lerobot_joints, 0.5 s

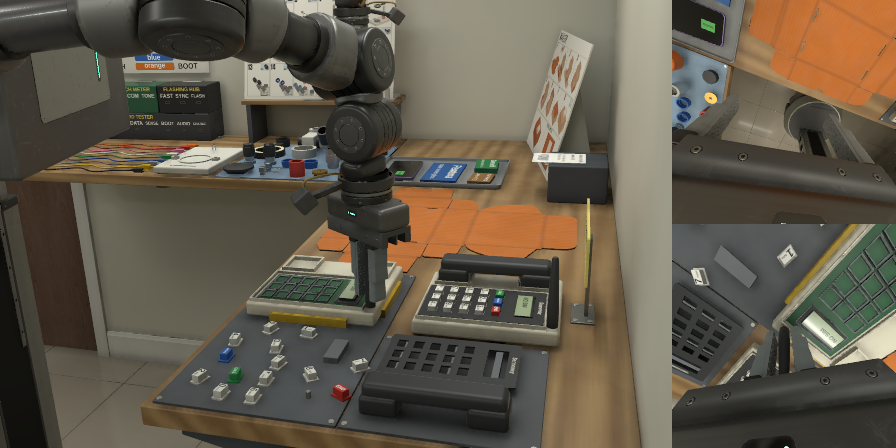R joints 98 14 -117 82 -66 11 113, 579 -154 854, 0 0 -100, -71 70 0, 20. L joints -46 135 44 106 -71 25 143, 494 396 1029, 0 0 -100, 0 -100 0, 110. Torso joints 700. Base. Camera 691 -1047 1240, -16 94 -31, 99 15 -5
{"right_j1.pos": 98.2, "right_j2.pos": 14.4, "right_j3.pos": -117.2, "right_j4.pos": 82.2, "right_j5.pos": -66.2, "right_j6.pos": 11.0, "right_j7.pos": 112.9, "right_grip.pos": 18, "left_j1.pos": -46.2, "left_j2.pos": 134.6, "left_j3.pos": 44.5, "left_j4.pos": 106.1, "left_j5.pos": -70.8, "left_j6.pos": 24.8, "left_j7.pos": 142.9, "left_grip.pos": 100, "t1.pos": 700.3, "forward.pos": 0.0, "left.pos": 0.0, "turn_left.pos": 0.0}

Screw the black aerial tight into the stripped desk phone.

{"right_j1.pos": 102.4, "right_j2.pos": 12.1, "right_j3.pos": -126.4, "right_j4.pos": 84.0, "right_j5.pos": -57.5, "right_j6.pos": 15.4, "right_j7.pos": 49.5, "right_grip.pos": 18, "left_j1.pos": -46.3, "left_j2.pos": 134.6, "left_j3.pos": 44.5, "left_j4.pos": 106.1, "left_j5.pos": -70.8, "left_j6.pos": 24.8, "left_j7.pos": 142.9, "left_grip.pos": 100, "t1.pos": 700.6, "forward.pos": 0.0, "left.pos": 0.0, "turn_left.pos": 0.0}
